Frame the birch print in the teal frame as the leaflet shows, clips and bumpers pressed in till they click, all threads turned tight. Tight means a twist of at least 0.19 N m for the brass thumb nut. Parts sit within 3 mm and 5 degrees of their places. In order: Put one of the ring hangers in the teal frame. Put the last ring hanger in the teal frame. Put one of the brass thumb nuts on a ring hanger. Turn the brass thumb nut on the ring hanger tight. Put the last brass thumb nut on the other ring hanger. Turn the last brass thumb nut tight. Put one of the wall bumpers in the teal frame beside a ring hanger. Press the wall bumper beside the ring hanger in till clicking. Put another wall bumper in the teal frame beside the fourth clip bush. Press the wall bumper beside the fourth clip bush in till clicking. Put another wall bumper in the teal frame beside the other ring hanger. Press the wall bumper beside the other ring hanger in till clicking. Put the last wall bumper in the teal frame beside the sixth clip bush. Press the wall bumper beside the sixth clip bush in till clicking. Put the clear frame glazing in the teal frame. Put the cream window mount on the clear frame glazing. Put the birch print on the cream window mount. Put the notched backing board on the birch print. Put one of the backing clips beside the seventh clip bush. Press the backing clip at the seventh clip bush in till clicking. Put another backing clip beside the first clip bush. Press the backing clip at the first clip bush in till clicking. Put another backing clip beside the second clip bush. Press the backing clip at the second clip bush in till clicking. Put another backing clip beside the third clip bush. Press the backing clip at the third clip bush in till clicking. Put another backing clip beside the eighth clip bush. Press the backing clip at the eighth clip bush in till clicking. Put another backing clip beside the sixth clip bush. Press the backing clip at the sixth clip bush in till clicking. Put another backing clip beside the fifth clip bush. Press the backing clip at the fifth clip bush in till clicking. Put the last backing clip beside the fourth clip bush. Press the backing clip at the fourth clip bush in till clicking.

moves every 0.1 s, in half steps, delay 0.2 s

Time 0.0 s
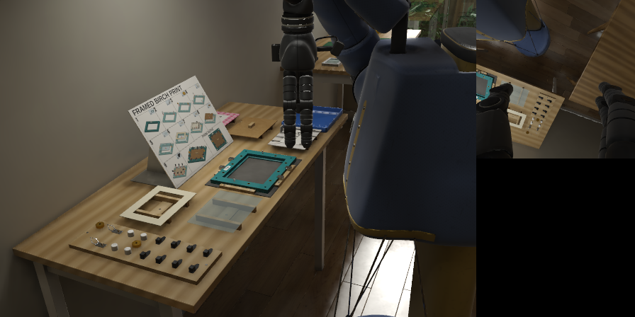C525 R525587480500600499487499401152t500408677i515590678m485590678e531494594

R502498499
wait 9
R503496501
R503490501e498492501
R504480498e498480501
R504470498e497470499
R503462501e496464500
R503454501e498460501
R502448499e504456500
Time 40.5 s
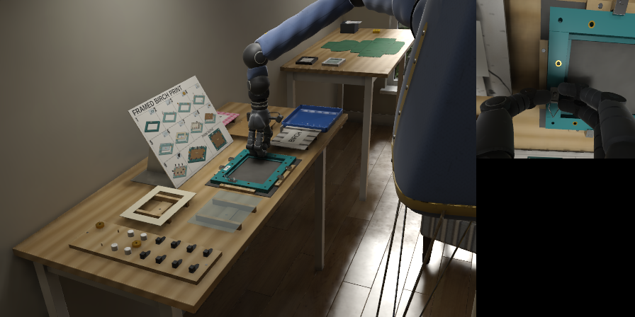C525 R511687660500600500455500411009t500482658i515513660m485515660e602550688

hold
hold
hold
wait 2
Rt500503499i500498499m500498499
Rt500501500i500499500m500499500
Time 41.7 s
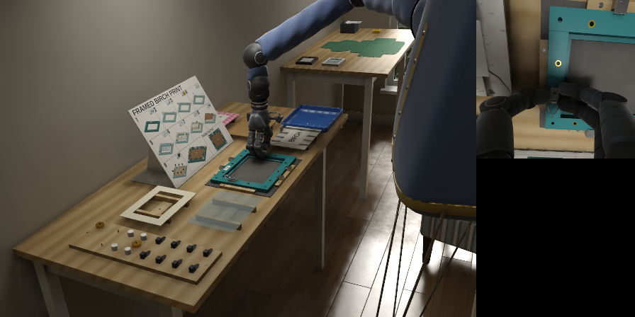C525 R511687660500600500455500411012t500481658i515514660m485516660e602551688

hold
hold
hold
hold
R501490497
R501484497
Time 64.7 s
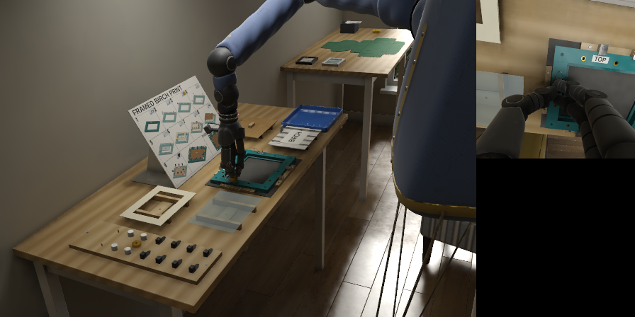C525 R485677607500600500532500595000t500493675i515505677m485505677e555542672

R506496498498408501500t500499500m500500499
R507498500498414501500t500501500m500500499
R504504500500446500500t500501500m500499500
R502506499500488500500i500499499m500499500
R498504497500538500500m500499500
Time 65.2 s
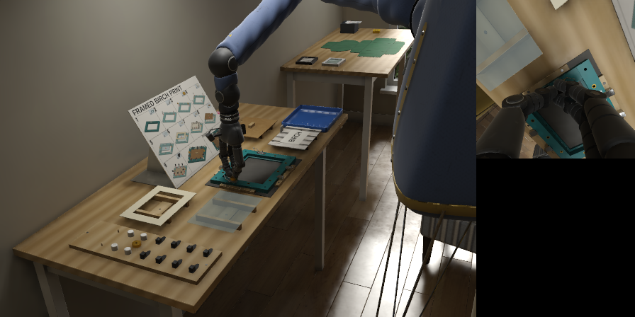C525 R486677607500600500452500588000t500492676i515506678m485506677e553538671

R497502495502578499500t500502499m500498500e502518503
R497502495502596499500t500501499m500499500
R497502495500600500500e505520504
R496502498501600502500
R497502499503600501500t500502499
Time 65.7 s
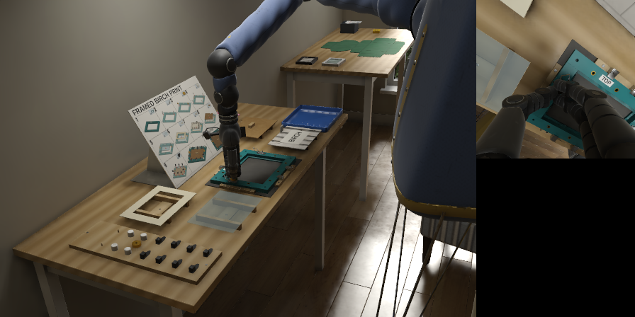C525 R485678607501600500503500600000t500492676i515505677m485505678e553541671

R497502499502600499500e505524504
R497502499500600500500
R497502499501600502500e508516505
R498502501503600501500
R498502501503600501500
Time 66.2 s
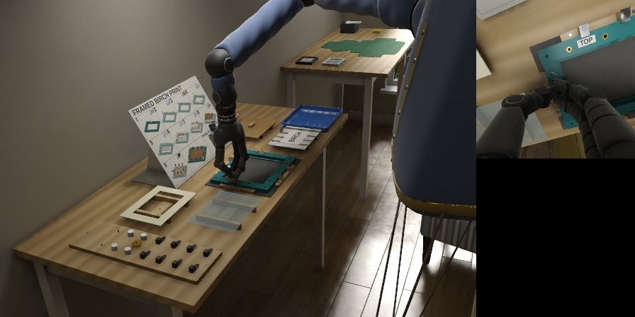C525 R484678608501600500582499558000t500492676i515505677m485506677e554545673

R501502502501600502500m500498500
R501502502501600502500
R501502502502598499500e508514505
R503502501502600499500
R503502501503600501500
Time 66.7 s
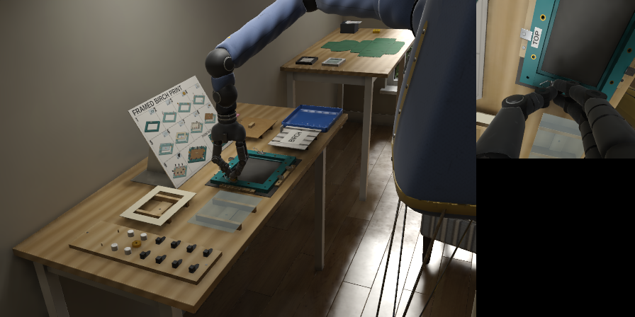C525 R484678609500600500595500470000t500492676i515505677m485506678e557550674

R503502501503600501500
R504502502502600499500e507514503
R506502501502600499500
R506502498503598501500
R506502498503596501500e510516505
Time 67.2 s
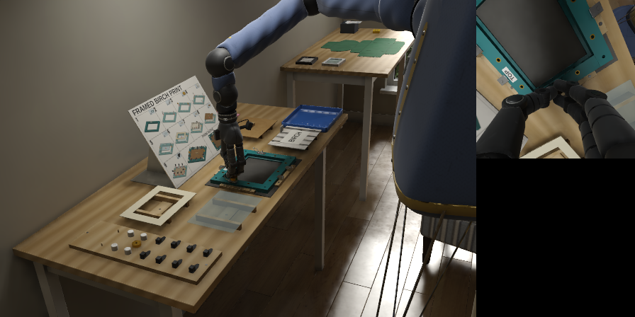C525 R484678610501600500533500406000t500492676i515505677m485506678e559553675

R507502500500596500500
R507502500502596499500e507512503
R508502497502596499500
R507502496502596499500
R507502496502596499500e507514503
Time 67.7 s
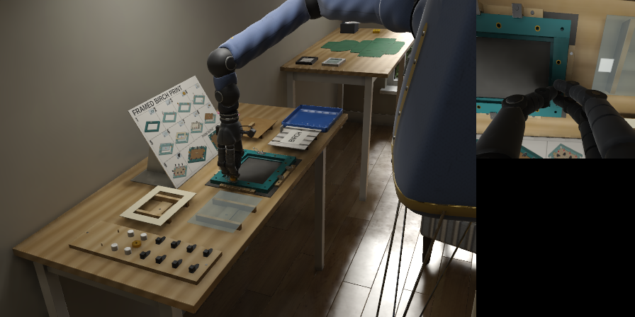C525 R485678609500600500447500415000t500492676i515505677m485505678e561556676

R506502494502596499500e503514501
R506502494502594499500e503514501
R506502494499594498500e502514499
R505502492499596498500e502516499
R505502492500596500500e502516499
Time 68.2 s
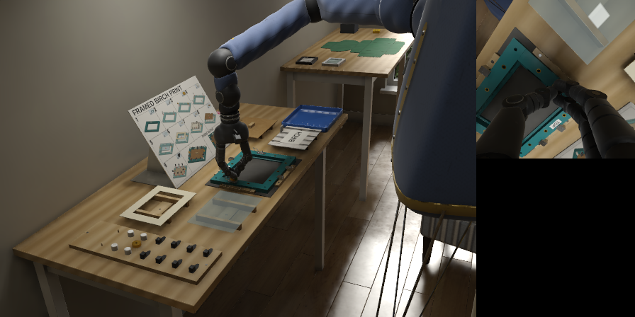C525 R486678609500600501401500487000t500492676i515505677m485505678e561559676

R503502493502580499500
R503502493500544500500
hold
hold
hold
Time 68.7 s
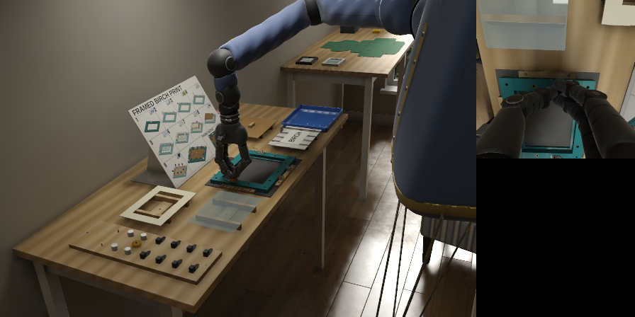C525 R486678608500600500413500549000t500492676i515505677m485505678e562561676

R504498495e500494500
R504492495499496498500e494478499
R503494498499470498500e494474499
R500494500500442500500t500502500m500499499
R503496501500430500500e501486502
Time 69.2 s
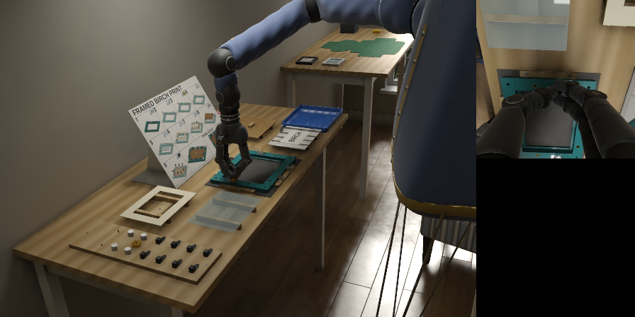C525 R486678608501600500411501545000t500492676i515505677m485505678e561559676

R504496502498420501500
R499496503498410501500t500501500m500499500
R499496503500406500500m500499500e500492500
R500498500500406500500
R500498500500406500500e497484499
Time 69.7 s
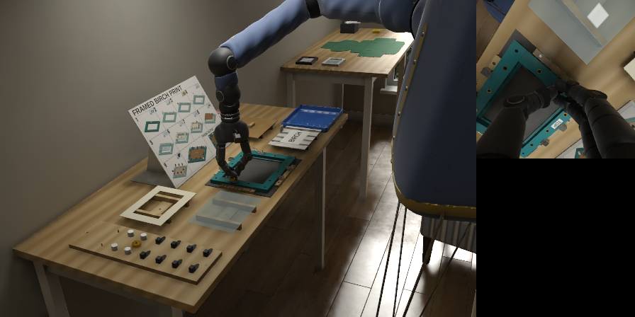C525 R486678609500600500404500472000t500492676i515506677m485506678e561555676

R498498501500406500500m500500499
R496494500498406501500
R497496499498406501500e499490498
R499498498500406500500i500499500m500499500
R496496498500406500500t500501499
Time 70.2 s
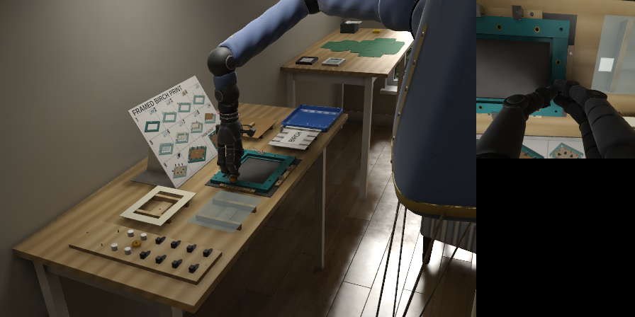C525 R485678609500600500462500408000t500492676i515506677m485506678e560552675

R495498496500406500500e490488495
R497498495500406500500i500499500
R498496497498406501500
R500498496498410501500
R500496496500412500500
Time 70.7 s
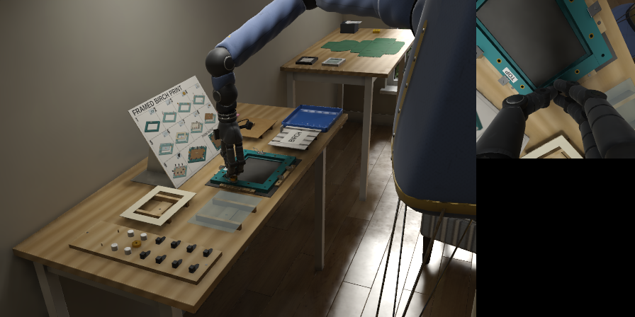C525 R484678609501600500548500412000t500492676i515506678m485506678e557548674

R500498493500410500500
R500498493498406501500
R500496493498402501500
R500496493500402500500e493484497
R503496493500402500500
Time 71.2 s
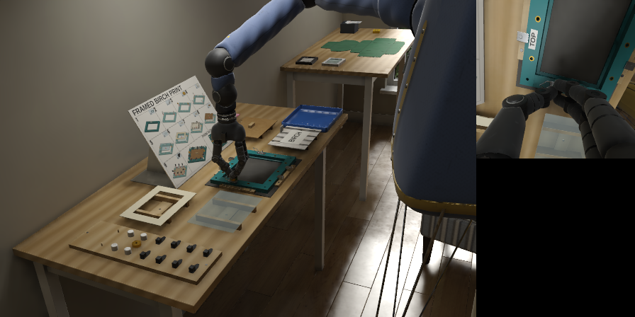C525 R483678608501600500598499480000t500492676i515506678m485506678e556546673

R503496493500402500500
R503496493498402501500e495484496
R506498494498402501500
R507496496500402500500
R504498495500410500500e496488498
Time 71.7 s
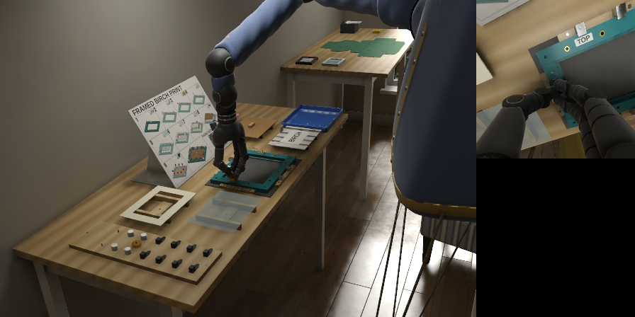C525 R484678607501600500574500567000t500492676i515506678m485506678e553542672

R504504495500444500500
R503506498500486500500
R502504499500538500500
R499504498500580500500e506518506
R497504499500598500500m500499500
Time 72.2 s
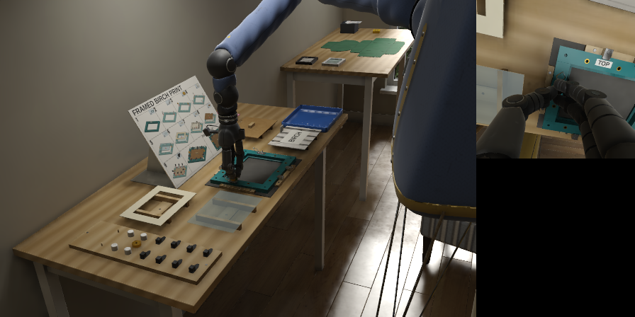C525 R484678607500600501535499594000t500492676i515505677m485506678e552539671

R498504501502600499500
R498504501502600499500e505524504
R498504501500602500500
R499504503501602502500
R501504502503602501500
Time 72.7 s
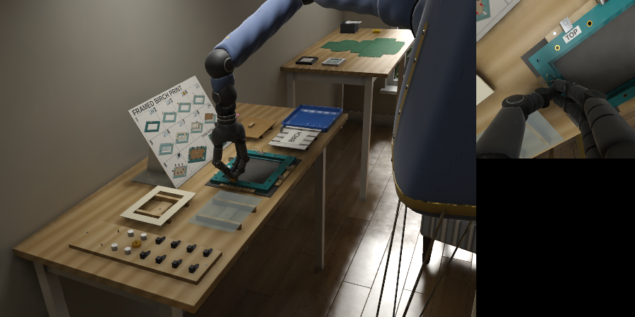C525 R483678608501600500595499532000t500492676i515505677m485506678e553543672

R501504502502602499500e508516505
R501504502500598500500
R503504501501594502500
R504504500503592501500
R504504500502592499500e501498502
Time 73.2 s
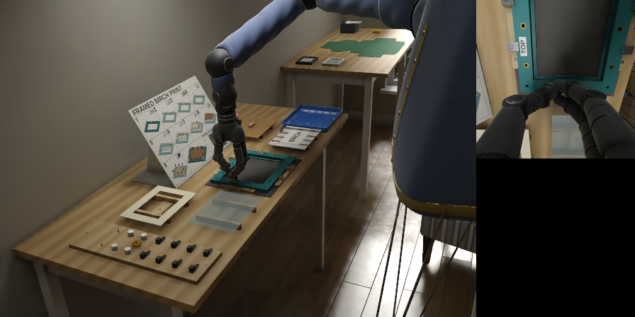C525 R483678609501600500583499444000t500492676i515505677m485506678e556548674

R506504501502594499500m500499500
R506504501502596499500
R506504501502598499500
R507504500503598501500
R506504498503598501500
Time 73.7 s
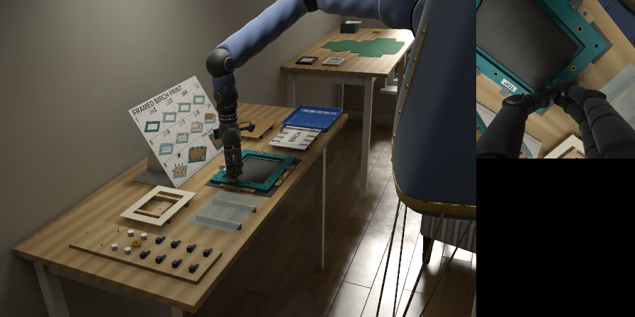C525 R484678609501600500511500401000t500492676i515505677m485505677e558550674

R506504498502598499500e504506502
R508504497502596499500
R507504496502596499500
R507504496500598500500e506520501
R506504494500598500500e507512503
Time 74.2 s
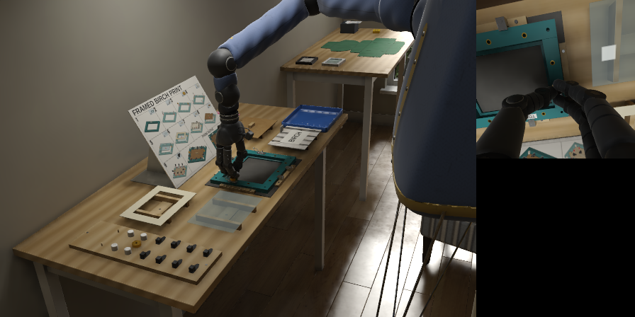C525 R485678609500600501429501429000t500492676i515504677m485505677e559553675

R506504494502596499500t500502499
R505504492502596499500
R505504492500598500500
R503504493500596500500e507514503
R503504493499568498500
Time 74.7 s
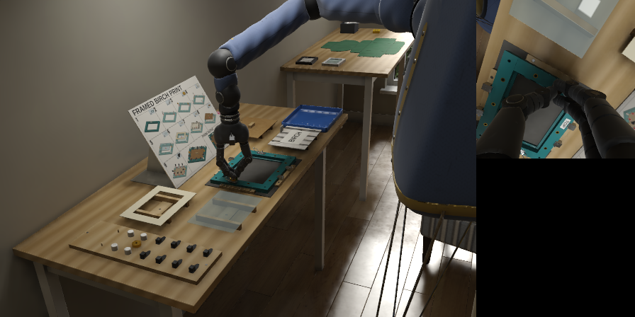C525 R486678608500600501401500511000t500492676i515504677m485505677e560557675

R503504493499530498500
hold
R502504496500502500500
hold
hold
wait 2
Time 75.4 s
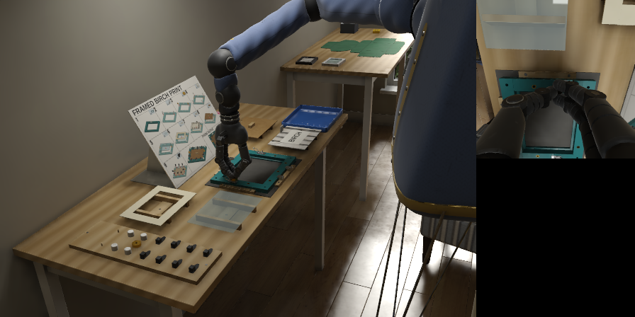C525 R486678608500600500412500548000t500492676i515504677m485505677e561558675

R502498496
R502494496500496500500
R503494498500462500500
R503494501500426500500e504494502
R504496502500410500500t500502500
R501496502498406501500e500488500
R499496503498406501500
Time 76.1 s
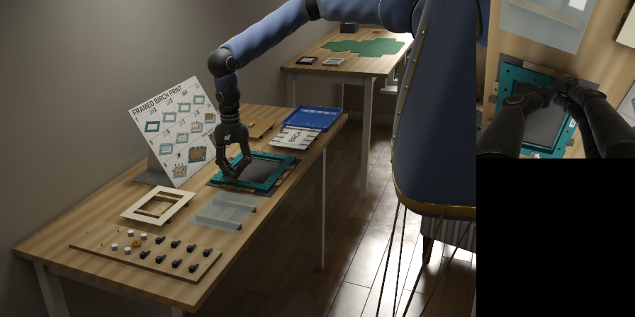C525 R486678608500600500401500513000t500492676i515505678m485506678e561557676

R498496501500406500500t500501500m500499500
R501498502500406500500m500499500e497486499
R498498501500404500500m500499500
R497496499500404500500i500501500m500500499
R497496499500406500500m500500499
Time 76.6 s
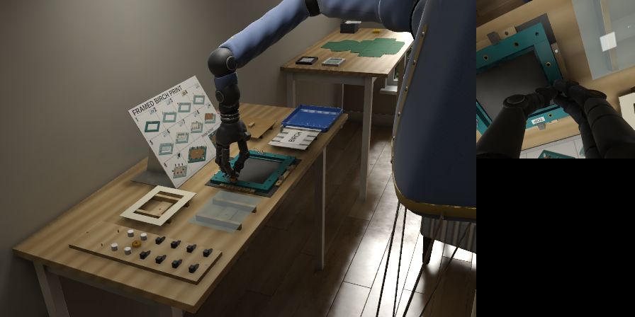C525 R486678609500600500428500431000t500492677i515506678m485506678e560554675

R497496499498406501500e494488499
R496498498498406501500i500499499m500499500
R496498498500406500500
R498498497500406500500e491492497
R497496495500406500500i500499500
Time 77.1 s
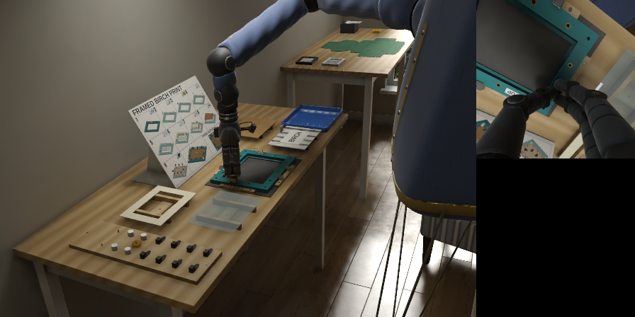C525 R484678610500600500509500400000t500492677i515506678m485507678e559550675

R498498494500406500500e490484495
R501500494498406501500
R498494494498406501500
R498494494500404500500e488484493
R500498493500402500500
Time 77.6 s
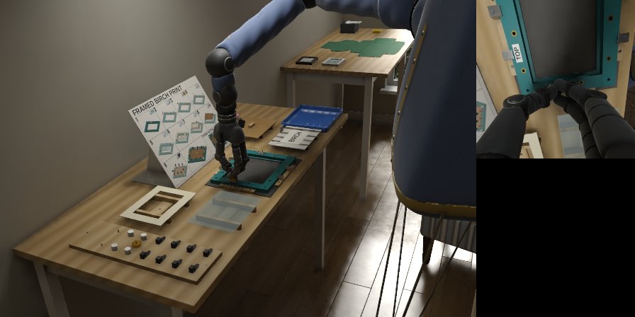C525 R484678609500600500583500445000t500492677i515506678m485506678e556547674

R502498492498402501500e495486496
R503496493498402501500
R503496493500402500500
R504498495500402500500e492482495
R504496495498402501500
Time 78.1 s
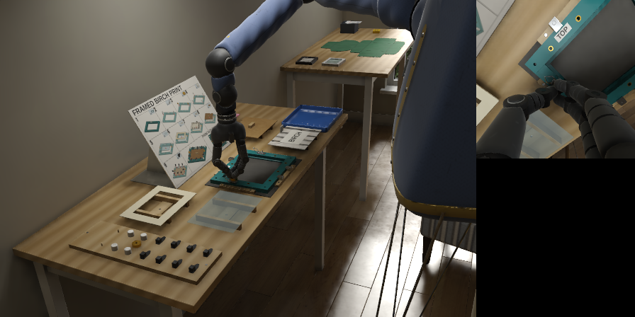C525 R483678608500600500594500534000t500492677i515506678m485506678e554542672

R506496494498402501500
R506498494500406500500
R504502495500438500500
R502506496500482500500e501516502
R501506497500528500500e510540508
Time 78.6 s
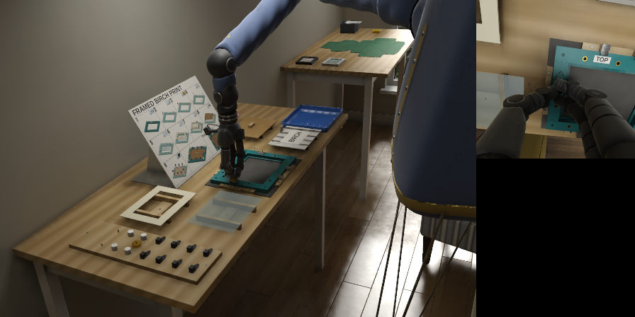C525 R484678607500600500534500594000t500492677i515506678m485506678e552538671

R499506498500562500500
R498506501500578500500
R498504501500588500500
R498504501502596499500e505518504
R498504501502600499500
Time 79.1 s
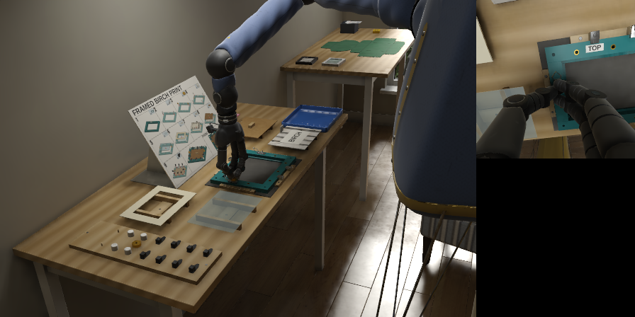C525 R484678607501600500569500573000t500492677i515505677m485506678e554544672

R498504501503600501500
R501504502501600502500
R501504502501596502500
R503504501502592499500e501498502
R503504501502592499500t500501499
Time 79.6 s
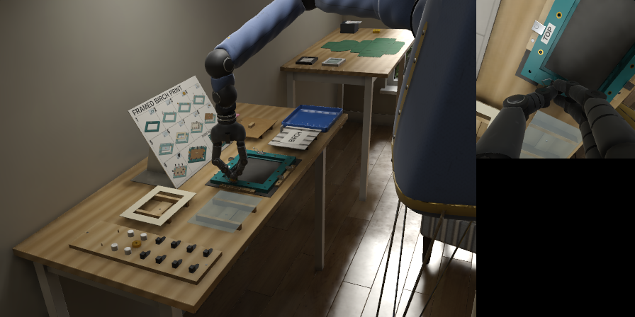C525 R483678608500600500600500490000t500492677i515505677m485506677e556548673

R503504501502594499500e508510505
R506504501501596502500
R504504502503598501500t500502499m500499500
R506504501502598499500
R506504501502596499500
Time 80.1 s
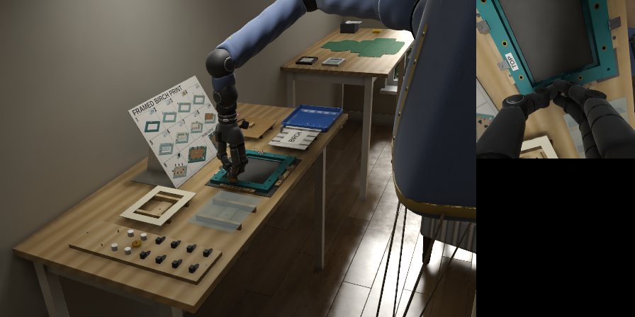C525 R484679609500600500557500418000t500492676i515504677m485506677e557550674

R507504500502596499500e507514503
R506504498502598499500t500503499
R506504498503598501500e507512503
R508504497503596501500
R508504497500596500500t500502499
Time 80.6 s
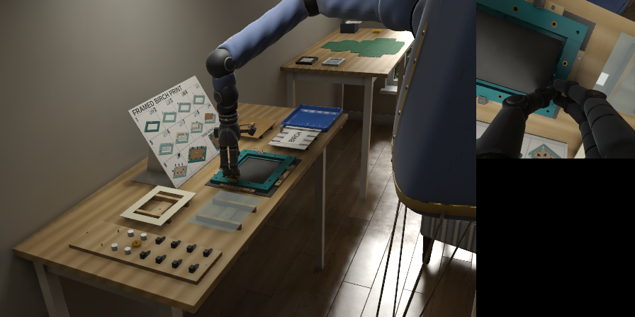C525 R485679609501600500471500404000t500492676i515504677m485505677e559554675

R507504496500598500500e509520503
R507504496502598499500e503516501
R506504494502596499500e499514498
R506504494502596499500e503516501
R505504492500598500500e506520501
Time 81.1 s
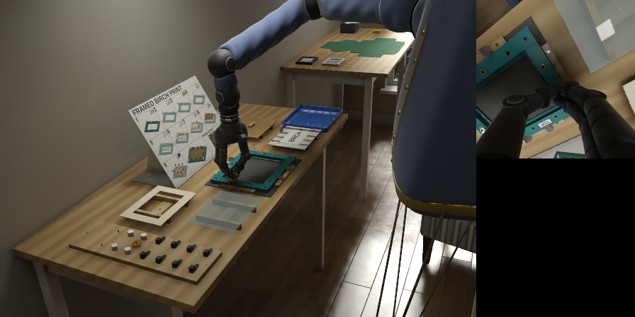C525 R485679609500600500407500462000t500492676i515504677m485505677e561557676

R505504492499598498500e506520501
R505504492499592498500e502518499
R503504493500560500500e502514499
R503504493500524500500
hold
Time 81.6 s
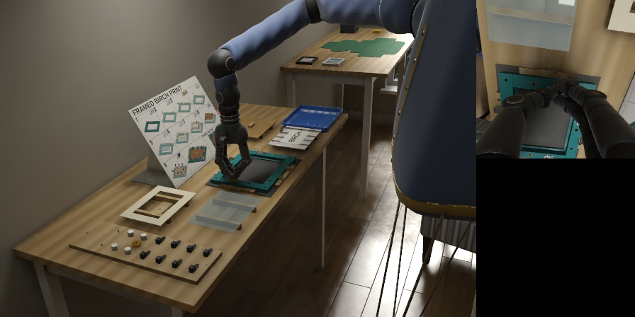C525 R486679608500600500410500544000t500492676i515505677m485506677e561560676

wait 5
R502498496
R502494496500496500500
R502494499500462500500i500499500
R503494501500426500500i500499500e501488502
R504496502500410500500
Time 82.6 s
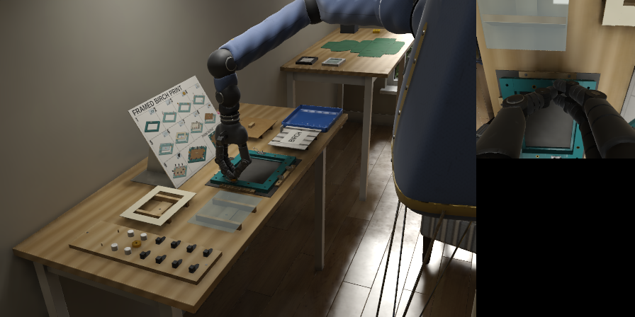C525 R486678608500600500412500547000t500492676i515505678m485506677e561560676

R501496502500406500500
R501498502499406498500m500499500e501488502
R499498503497406499500
R497496502498406501500
R498498501500406500500t500502500e497490499
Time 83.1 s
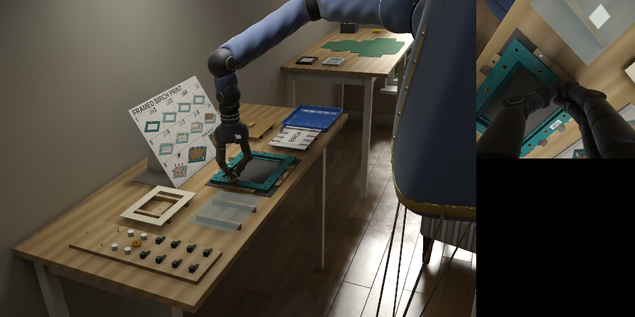C525 R486678609501600500405501469000t500492676i515505678m485506678e561557676

R497496499500406500500
R497496499500404500500t500501500i500500499
R497496499498406501500i500501500m500500499e500488500
R499498498498406501500m500500499
R498498497500406500500i500499500m500499500
